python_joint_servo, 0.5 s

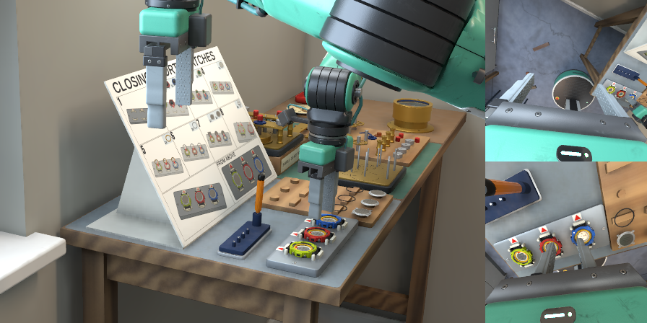R joints 101 42 -112 123 -92 73 -78, 463 -159 56, 0 1 -100, -38 -92 -1, 38. L joints 117 37 -101 86 -69 97 -132, 629 217 309, 0 0 -100, 0 -100 0, 110. Torso joints 580. Base. Camera 373 1141 545, 17 -94 -30, -98 -19 4
right.servo_j([1.759, 0.738, -1.949, 2.153, -1.599, 1.279, -1.357])
right.gripper.move(0.038)
left.servo_j([2.037, 0.653, -1.754, 1.506, -1.213, 1.698, -2.300])
left.gripper.move(0.110)
torso.move(0.580)
base.move(0.000, 0.000, 0.000)

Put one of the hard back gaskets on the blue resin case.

right.servo_j([1.800, 1.030, -2.027, 2.238, -1.644, 1.293, -1.560])
left.servo_j([2.036, 0.652, -1.755, 1.504, -1.213, 1.698, -2.301])
